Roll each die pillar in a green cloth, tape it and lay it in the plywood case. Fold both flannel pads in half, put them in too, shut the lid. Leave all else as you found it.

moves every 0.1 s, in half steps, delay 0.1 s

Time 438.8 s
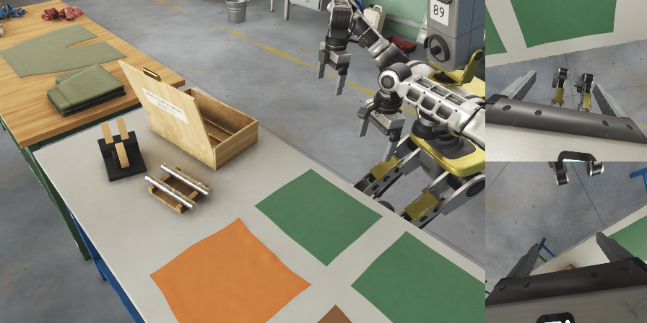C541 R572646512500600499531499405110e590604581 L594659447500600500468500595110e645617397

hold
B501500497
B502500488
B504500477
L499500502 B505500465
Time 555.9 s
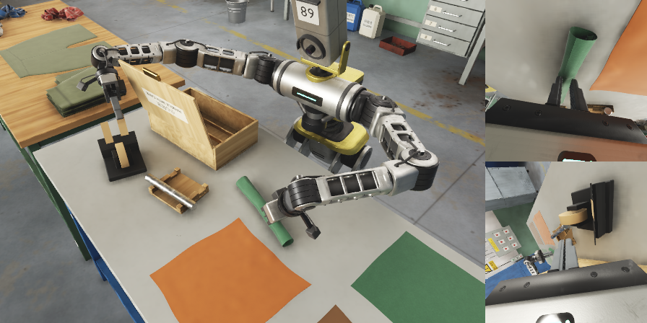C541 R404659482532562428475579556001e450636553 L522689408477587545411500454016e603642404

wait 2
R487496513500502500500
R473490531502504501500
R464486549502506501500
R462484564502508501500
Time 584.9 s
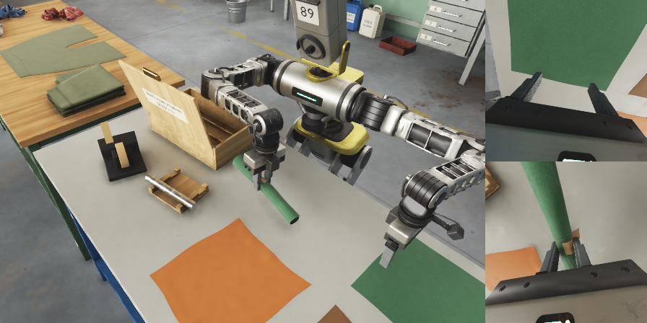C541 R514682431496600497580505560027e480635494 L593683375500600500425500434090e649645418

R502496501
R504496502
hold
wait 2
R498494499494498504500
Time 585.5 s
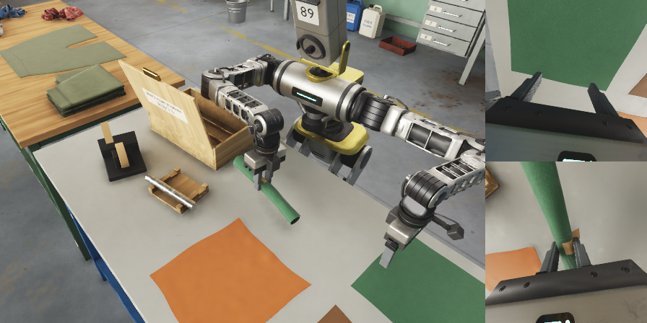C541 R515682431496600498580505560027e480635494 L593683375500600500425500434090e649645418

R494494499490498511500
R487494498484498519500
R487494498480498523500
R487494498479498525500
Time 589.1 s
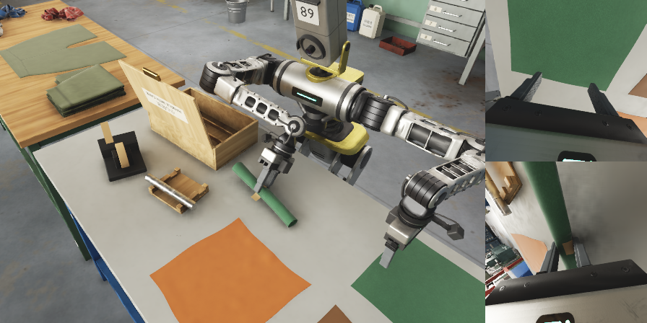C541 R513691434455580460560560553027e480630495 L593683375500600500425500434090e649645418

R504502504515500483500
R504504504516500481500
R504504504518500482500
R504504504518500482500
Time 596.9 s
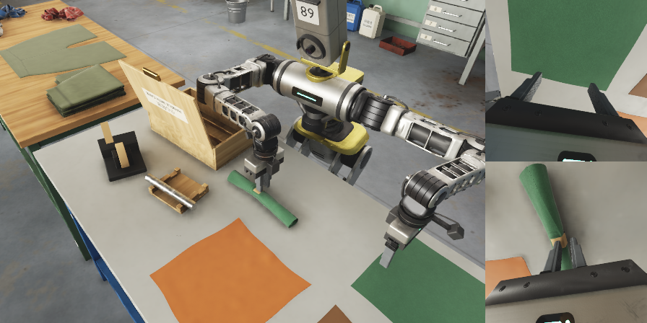C541 R516689436500600500575500566018e476640496 L593683375500600500425500434090e649644418

R491502491
R491502491e502494501
R489502490
R489502490
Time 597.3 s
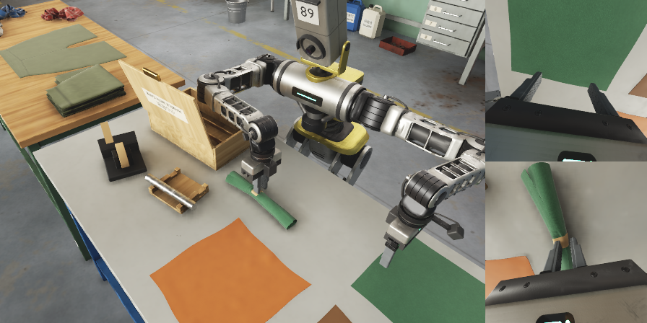C541 R514689434500600500575500566018e476640495 L593683375500600500425500434090e649645418

R490504493
R490504493
R489504490
R489504490
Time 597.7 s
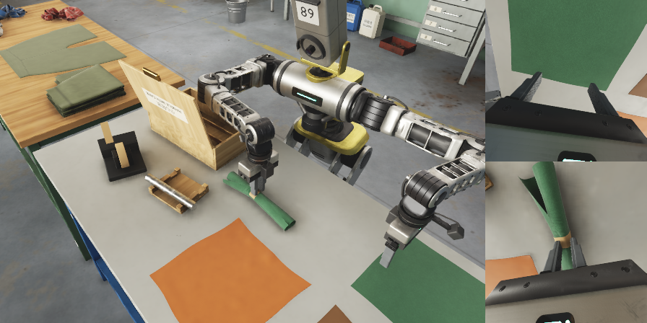C541 R512689433500600500575500566018e476640495 L593683375500600500425500434090e649645418

R490504493
R490504493
R491502491
R489500490
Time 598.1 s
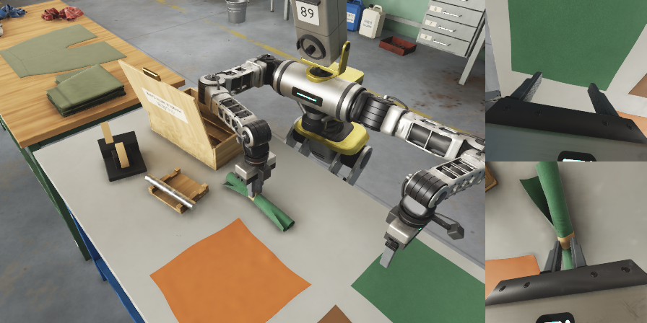C541 R510690431500600500575500566018e477640495 L593683375500600500425500434090e649645418

R489502490
R489502490
R489502490
R489502490
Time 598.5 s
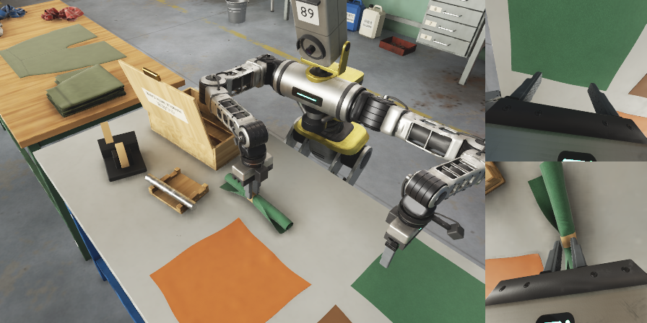C541 R507689429500600500575500566018e478640494 L593683375500600500425500434090e649645418

R489504490
R489504490
R489504490
R491504491
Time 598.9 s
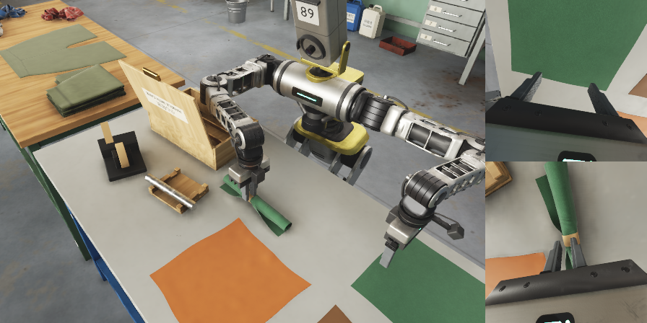C541 R505689427500600500575500566018e478640493 L593683375500600500425500434090e649645418

R491504491
R490504493
R494504495
hold
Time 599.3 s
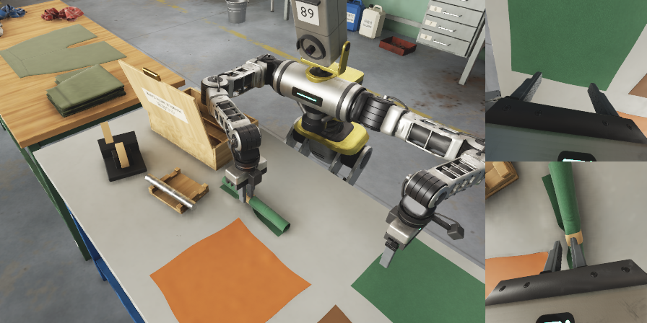C541 R503689425500600500575500566018e479641493 L593683375500600500425500434090e649645418

hold
R504504504
R508506506
R509506509
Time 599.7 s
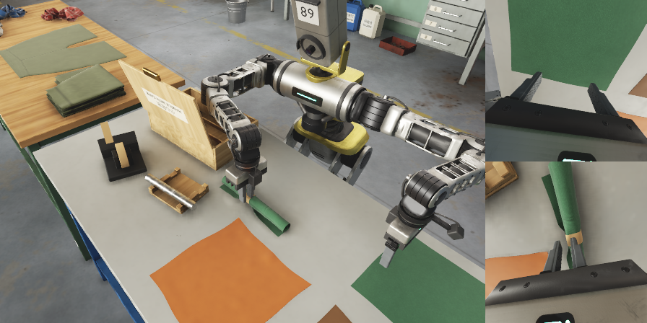C541 R503689425500600500575500566018e479641493 L593683375500600500425500434090e649645418

R511506510
R511506510
R509506509
R509506509
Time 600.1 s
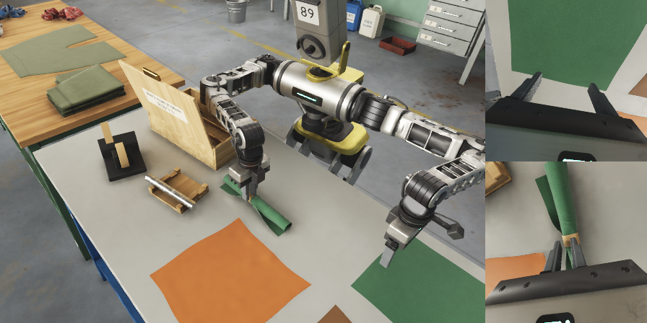C541 R506689427500600500575500566018e478641494 L593683375500600500425500434090e649645418

R511506510
R511508510
R509508509
R510508507
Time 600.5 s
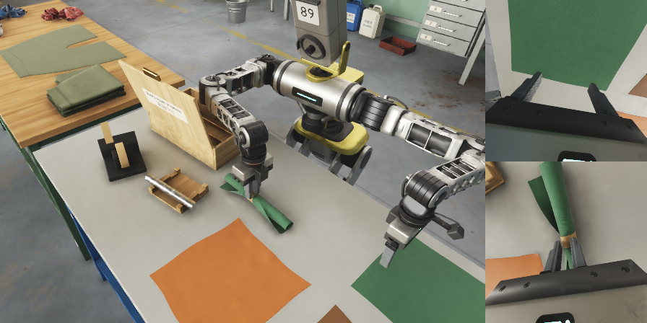C541 R508689429500600500575500566018e477641494 L593683375500600500425500434090e649645418

R510508507
R509508509e496496503
R509504509
R507502508
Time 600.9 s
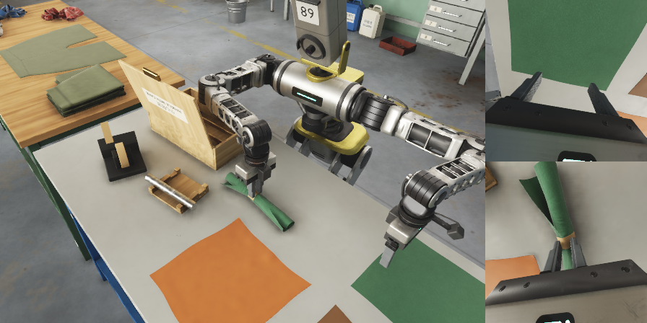C541 R510690431500600500575500566018e477641495 L593683375500600500425500434090e649645418

R509500509
R511500510
R511500510
R511502510
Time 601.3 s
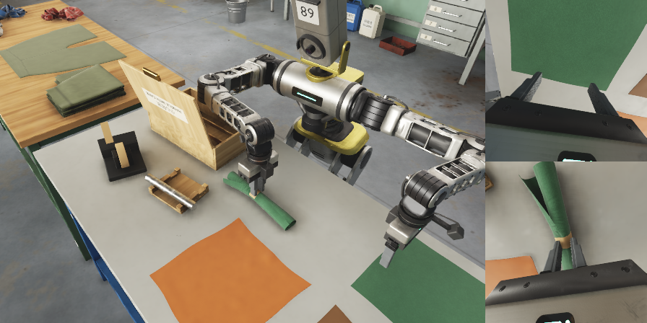C541 R511690433500600500575500566018e476640495 L593683375500600500425500434090e649644418

R511502510
R512504508
R512504508
R511504510
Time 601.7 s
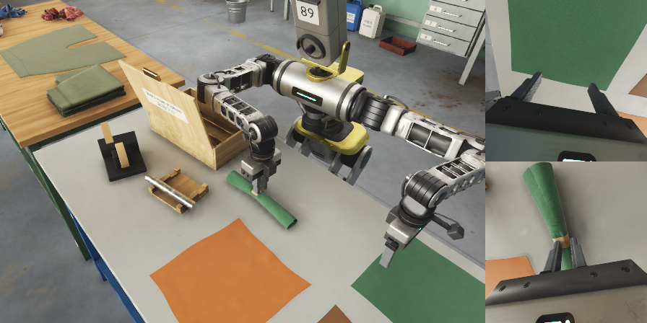C541 R514689435499600500575501566018e476640495 L593683375500600500425500434090e649644418

R511504510
R511504510
R511504510
R512504508
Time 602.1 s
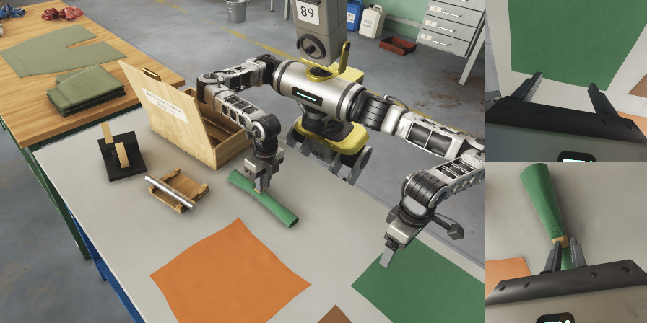C541 R516689436499600500575501566018e476640496 L593683375500600500425500434090e649644418

R512506508
hold
hold
R502504501
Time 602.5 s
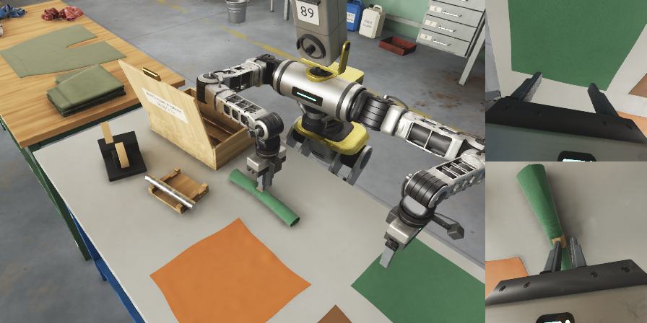C541 R517689438499600500575501566018e476640496 L593683375500600500425500434090e649644418

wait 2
R502502501
R502498501
R500494500
R499492497501500498512
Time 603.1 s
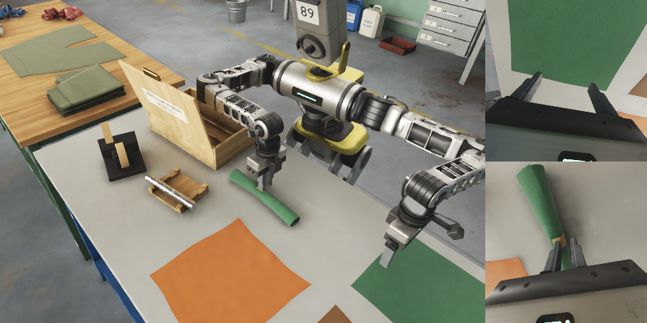C541 R517689438500600500575500566018e476640496 L593683375500600500425500434090e649644418

R496490496502500496500
R494492495503500495522
R489494490504500496500
R487498489504500496503
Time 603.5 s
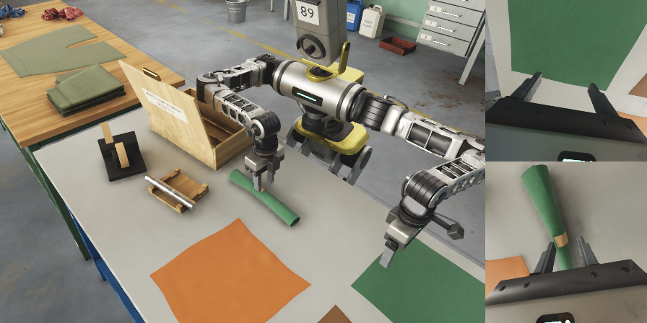C541 R516687437502600501575497566042e476639496 L593683375500600500425500434090e649644418

R491506491504500496500
R492514494
R496520496502500496500
R499522497
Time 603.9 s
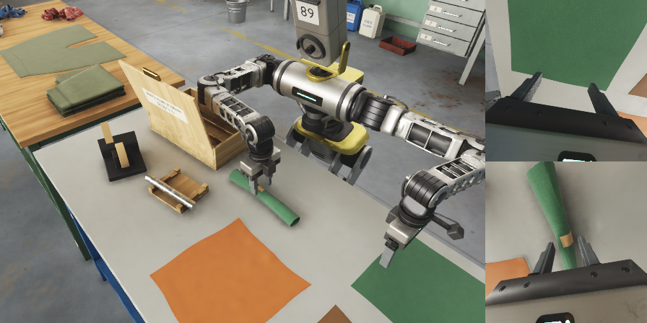C541 R514689435505600504575493566045e476641495 L593683375500600500425500434090e649644418

R500522500
R500518500
R500514500
R500510500e500498500
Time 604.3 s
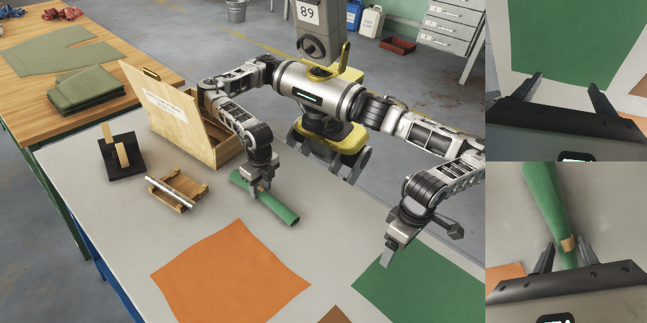C541 R514693435506600505575492566045e476644495 L593683375500600500425500434090e649644418

R502506501
hold
hold
hold
R498500499502500501460
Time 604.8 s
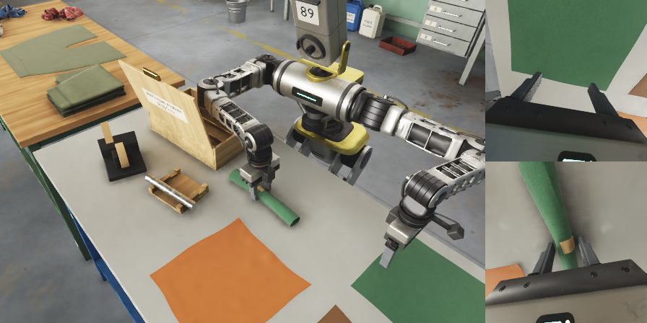C541 R515694435506600504575492566045e476643495 L593683375500600500425500434090e649645418

R498500499502500501460
R500500500500500500460
R502500501498500499490
R502500501500500500490
